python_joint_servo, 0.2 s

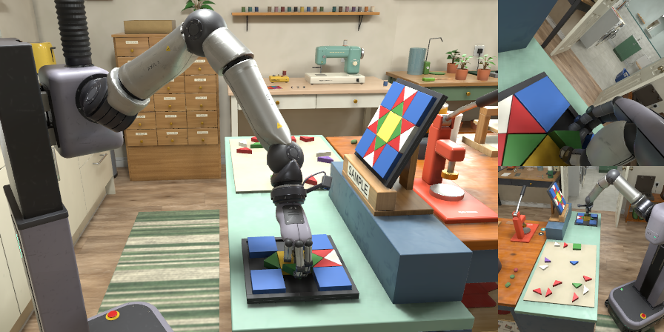R joints 142 36 -54 96 -52 -26 108, 222 -635 836, 0 0 -100, -51 -86 0, 18, tips 13 23 104, 20 53 106, 6 55 105, -8 36 47. Torso joints 702. Base. Camera -212 -1082 1269, 55 76 -36, 81 -59 0
arm.servo_j([2.482, 0.627, -0.938, 1.668, -0.911, -0.445, 1.883])
arm.gripper.move(0.018)
arm.move_thumb(0.013, 0.023, 0.104)
arm.move_index(0.020, 0.053, 0.106)
arm.move_middle(0.006, 0.055, 0.105)
arm.move_ring(-0.008, 0.036, 0.047)
torso.move(0.702)
base.move(0.000, 0.000, 0.000)

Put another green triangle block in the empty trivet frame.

arm.gripper.move(0.003)
arm.move_thumb(0.014, 0.031, 0.102)
arm.move_index(0.019, 0.048, 0.104)
arm.move_middle(0.006, 0.051, 0.104)
arm.move_ring(-0.008, 0.036, 0.046)
